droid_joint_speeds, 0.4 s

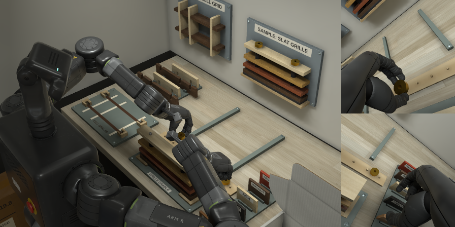R joints 78 63 -76 136 52 -82 74, 399 -203 978, 0 5 -100, 100 0 0, 26, tips 15 18 124, 15 76 125, 6 43 75, -10 40 66, -22 39 60. L joints 98 23 -98 113 55 -88 98, 458 28 977, 1 0 -100, -99 -10 -1, 22, tips 16 -28 124, 24 -64 125, 6 -65 125, -10 -41 57, -22 -41 52. Torso joints 299. Base. Camera -300 -1000 2040, 46 65 -61, 79 -61 -6

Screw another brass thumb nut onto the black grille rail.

[-0.14, -0.59, -0.15, -0.62, -0.36, -0.03, 0.06, 0.72, 0.000, 0.000, 0.000, 0.000, 0.000, 0.000, 0.000, 0.000, 0.000, 0.000, 0.000, 0.000, 0.000, 0.000, 0.000, 0.10, 0.65, 0.09, 0.46, 0.13, 0.42, -0.78, 0.93, 0.000, 0.000, 0.000, 0.000, 0.000, 0.000, 0.000, 0.000, 0.000, 0.000, 0.000, 0.000, -0.001, -0.003, -0.003, 0.000, 0.000, 0.000, 0.000]
